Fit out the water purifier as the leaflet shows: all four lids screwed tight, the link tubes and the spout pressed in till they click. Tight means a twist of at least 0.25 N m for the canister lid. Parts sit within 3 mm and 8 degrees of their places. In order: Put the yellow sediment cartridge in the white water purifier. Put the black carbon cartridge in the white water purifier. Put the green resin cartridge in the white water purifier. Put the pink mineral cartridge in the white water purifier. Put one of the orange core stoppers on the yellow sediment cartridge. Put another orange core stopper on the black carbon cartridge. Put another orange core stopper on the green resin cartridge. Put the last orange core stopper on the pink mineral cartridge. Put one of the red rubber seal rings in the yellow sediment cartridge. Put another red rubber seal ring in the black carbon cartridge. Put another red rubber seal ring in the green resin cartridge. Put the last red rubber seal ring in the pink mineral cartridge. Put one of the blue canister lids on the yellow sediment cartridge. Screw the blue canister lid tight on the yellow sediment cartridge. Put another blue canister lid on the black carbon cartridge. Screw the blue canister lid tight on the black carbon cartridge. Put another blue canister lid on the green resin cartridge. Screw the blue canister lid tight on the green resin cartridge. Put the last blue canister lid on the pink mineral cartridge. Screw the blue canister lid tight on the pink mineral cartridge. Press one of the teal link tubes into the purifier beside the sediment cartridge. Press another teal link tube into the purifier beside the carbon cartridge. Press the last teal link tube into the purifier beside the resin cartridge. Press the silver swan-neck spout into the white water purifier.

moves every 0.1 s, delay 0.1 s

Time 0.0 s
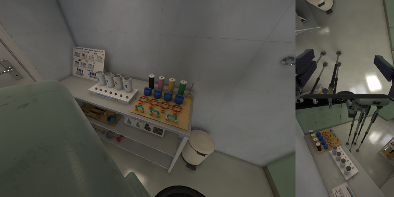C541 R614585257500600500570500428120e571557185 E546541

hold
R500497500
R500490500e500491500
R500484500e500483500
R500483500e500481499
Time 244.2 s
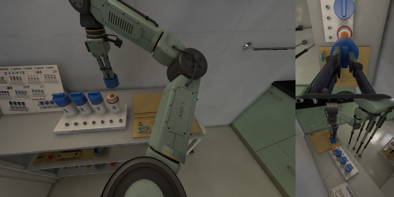C545 R447561353501600500489500599013e524541324 E495545

R489509498500494501500e495505505
R497511499500498501500
R500507500
R500503500
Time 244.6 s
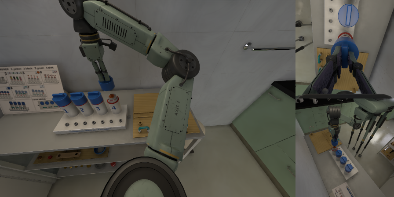C545 R443565352500600500480500598013e520543327 E495545

R500501500
hold
hold
R500507500
R501514500
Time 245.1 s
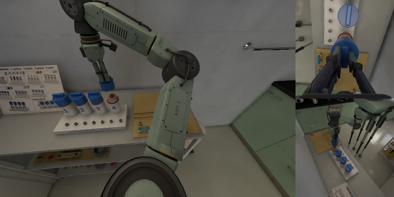C545 R443566353500600500480500598013e521543327 E495545

R501522501500501500500
R500527501e510505498
R500529500e510498495
R501526499e509501497
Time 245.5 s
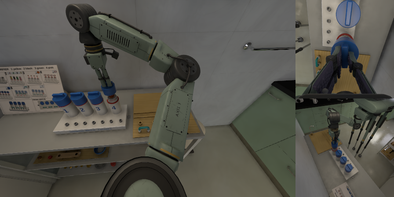C545 R443575353500600500481500598013e523547327 E495545

R500521500
R500514500
R500510500
R500506500
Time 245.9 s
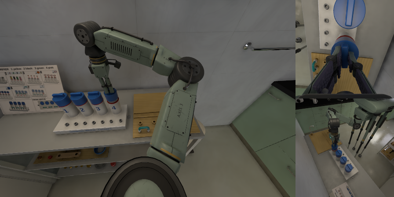C545 R443584353500600500481500598013e526549327 E495545

R500503500
hold
hold
R500502500500523500500e503492495
R500502500500546500500
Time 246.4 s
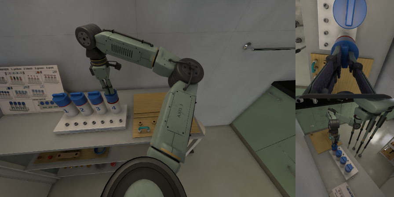C545 R443586353500600500481500598013e526550327 E495545

R500502500500553500500e502482491
R500502500500554500500
R500502500500555500500e501495497
R500502500500554500500
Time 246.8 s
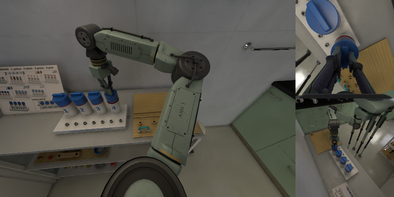C545 R443586353500600500553500585013e527542324 E495545

R500502500500555500500e500500500
R500502499500556500500e500505503
R500502499500555500500e500504502
R500502499500554500500e499501501
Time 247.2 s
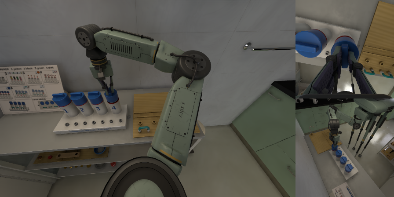C545 R443586353500600500598500518013e527543324 E495545

R500502500500555500500e499499500
R500502500500554500500e499500500
R500502500500555500500e499499500
R499502500500554500500
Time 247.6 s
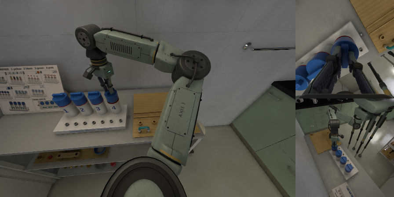C545 R443586353500600500581500441013e527542324 E495545

R499502500500555500500e499498499
R499502500500551500500
R499502500500531500500
R499502500500511500500
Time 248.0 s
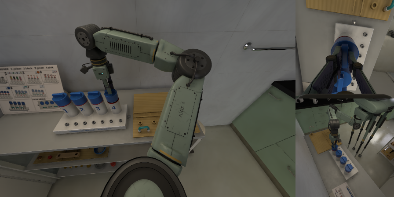C545 R443586353500600500522500402013e527540323 E495545

hold
hold
R499502500500500500540
R499502500500500500540
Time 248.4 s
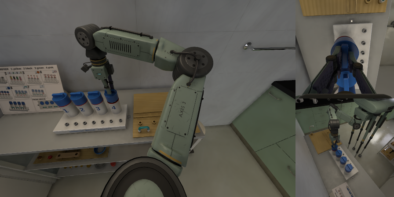C545 R443586353500600500504500400013e527539322 E495545

R500501500500500500540
R500500500500500500540
R500501499500500500540
R500501499500500500536
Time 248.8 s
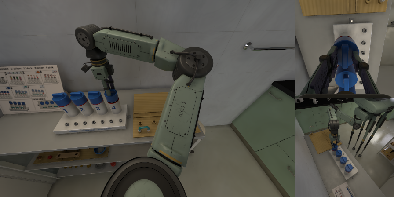C545 R443586353500600500504500400033e527540322 E495545

hold
hold
hold
hold
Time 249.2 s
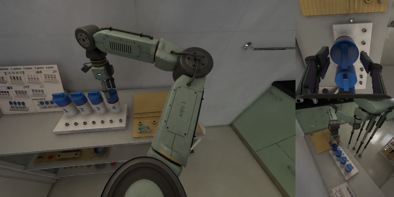C545 R443587353500600500504500400073e527540322 E495545

R500500500500488500500
R500500500500467500500
R500501500500452500500
R500501500500448499500e498519510
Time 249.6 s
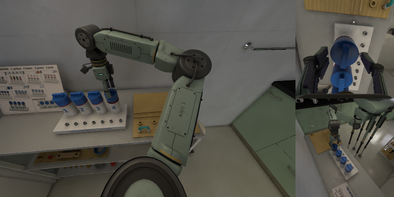C545 R443586353500600500518500402073e527543324 E495545

R500501500500449499500e497515508
R500501500500448500500
R500502501500448500500e499509504
R500502500500448500500e499499500
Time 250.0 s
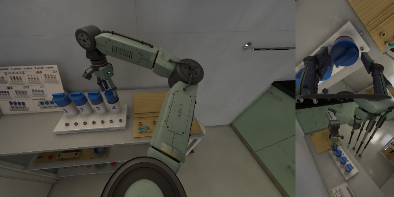C545 R443587353500600500588500452073e527551328 E495545

R500501500500448500500e499502501
R500501500500448499500e500500500
R500501500500448499500e499501501
R500501500500448500500e501498499
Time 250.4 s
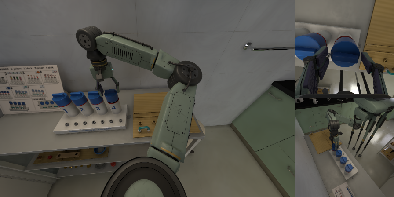C545 R443588353500600500596500529073e526552328 E495545

R500501500500447500500e501499499
R500501500500449500500e500501500
R500501500500448500500e500500500
R500501500500447500500e500502501
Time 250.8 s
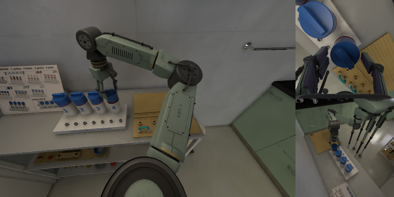C545 R443588353500600500547500588073e527552328 E495545

R500501500500447500500e501498499
R500501500500448500500e499502501
R500501500500448500500e500498499
R500501500500448500500e500500500
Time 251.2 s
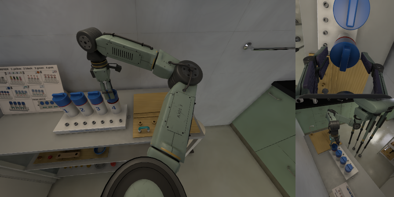C545 R443589353500600500478500598073e527552328 E495545

R500501500500448500500e501501500
R500501500500449500500e500498499
R500501500500448500500e500502501
R500501500500449500500e500499500
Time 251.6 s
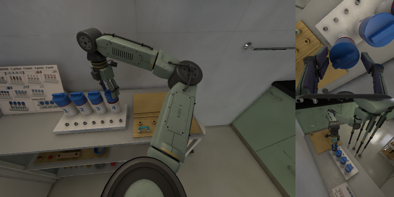C545 R443589353500600500410500544073e527552328 E495545

R500501500500448500500e500500500
R500500500500448500500e500498499
R500500500500461500460e501496498
R500500500500482500460
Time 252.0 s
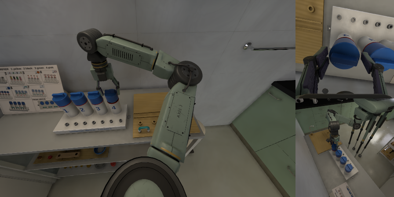C545 R443589353500600500406500466073e527552328 E495545

R500500500500495500460
R500500500500499500460
R500500500500500500490
R500500500500501500490
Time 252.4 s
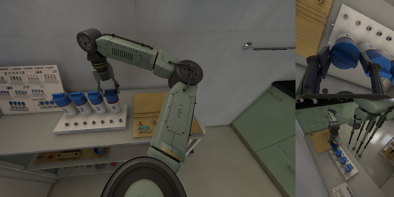C545 R443589353500600500413500451066e527551328 E495545

R499500500500501500490
R499500500500500500500
hold
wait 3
R500500500500522500500e502491496
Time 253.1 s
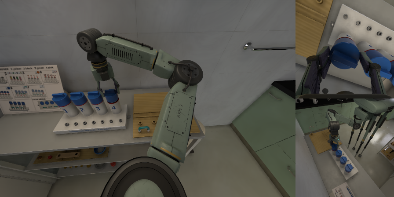C545 R443589353500600500412500452065e527551328 E495545

R500500500500545500500
R499500500500553500500e502482491
R499500500500552500500
R500500500500553500500e501494497
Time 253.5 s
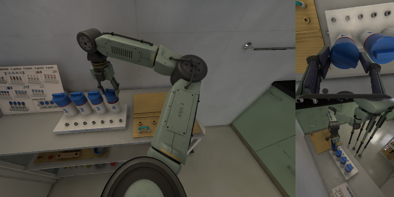C545 R443589353500600500401500513065e527546325 E495545

R500500500500552500500
R500500500500552500500e500497499
R499500500501553500500e500498499
R499500500501553500500e500501500
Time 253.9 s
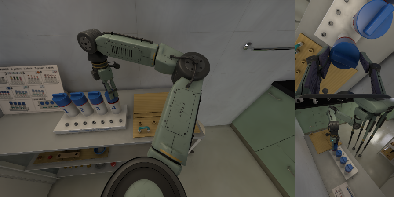C545 R443590353500600500441500581065e528544324 E495545

R499500500500552500500
R500500500500553500500e501501500
R500500499501553500500e501502501
R499500499501553500500e501502501
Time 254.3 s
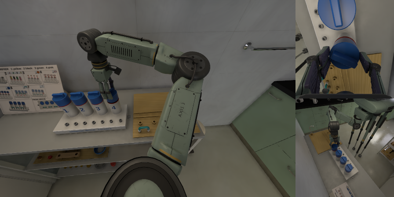C545 R443589353500600500517500599065e528543324 E495545

R499500499501552500500e500500500
R499500500501553500500e500501500
R499500500501553500500
R499500500501553500500e500500500
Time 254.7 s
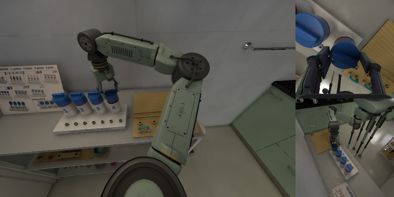C545 R443589353500600500583500556065e528544324 E495545

R499501499501553500500e500501501
R499500500500553500500e499501501
R499501500500553500500e499499500
R499501500500553500500e499496498
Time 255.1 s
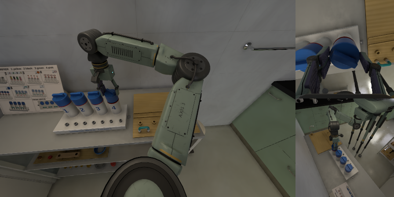C545 R443590353500600500599500489065e528544324 E495545

R499501500500552500500e499499500
R499501500500552500500e499499500
R499501500500553500500e499501501
R499501500500553500500
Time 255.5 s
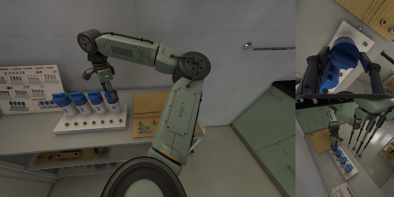C545 R443590353500600500552500415065e528543324 E495545

R499501500500548500500
R499500500500531500500
R499500500500510500500
hold
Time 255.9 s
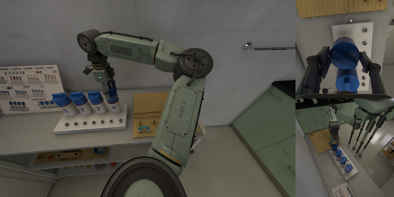C545 R443590353500600500499500400065e528540322 E495545

hold
R499500500500500500514
R499500500500500500508
hold
hold
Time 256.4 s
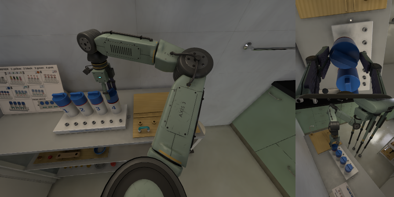C545 R443590353500600500497500400070e527540322 E495545

R501500500500487500500
R501500500500466500500
R500501500500452500500e500516508
R500501500500448500500
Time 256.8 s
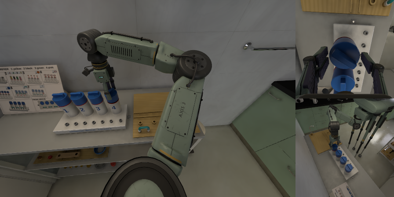C545 R443590353500600500513500401074e528543324 E495545

R500500500500447500500
R500500500500448499500e497516508
R500500500500448499500
R499500500500447500500e499504502
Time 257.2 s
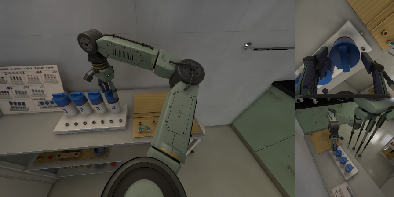C545 R443590353500600500585500448074e527551327 E495545

R500500500500448500500e501499499
R501500500500448499500e499499500
R500500500500446500500e499498500
R500500500500448500500e501501500
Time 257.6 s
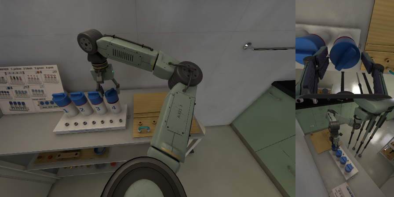C545 R443590353500600500597500526074e527553328 E495545

R500500500500448500500e500498499
R499500500500447500500e498501501
R500500500500448500500e500498499
R500500500500448500500e500499500
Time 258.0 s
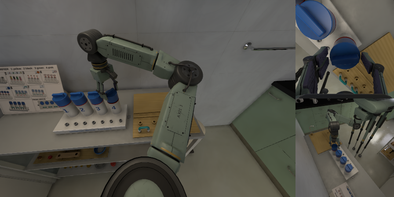C545 R443590353500600500548500588074e527553328 E495545

R500500500500448500500e500500500
R500500500500448500500e500498499
R500500500500448500500e500503501
R500500500500447500500e499498500
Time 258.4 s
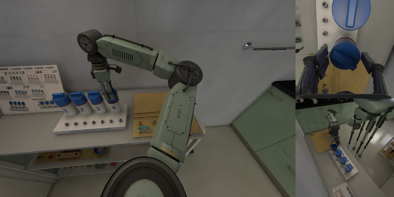C545 R443590353500600500480500598074e527552328 E495545

R500501500500447500500e501501500
R500500500500448500500e501498499
R500500500500448500500e499499500
R500499500500448500500e500500500
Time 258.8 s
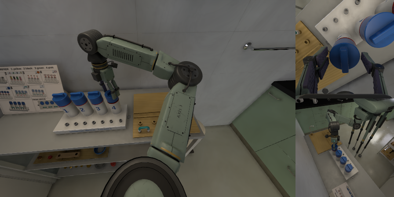C545 R443590352500600500410500544074e527552328 E495545

R500500500500447500500e501499499
R500500500500447500500e500502501
R500500500500459500500e501501500
R500500500500481500500
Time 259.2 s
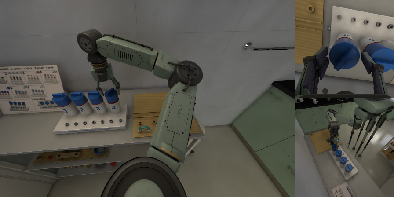C545 R443590353500600500406500466074e527552328 E495545

hold
hold
R500500500500500500460
R500500500500500500460
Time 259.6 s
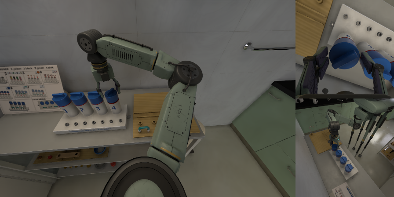C545 R443590353500600500413500451074e527552328 E495545

R500500500500500500460
R499500500500500500460
R499501500500500500490
R499501500500500500490
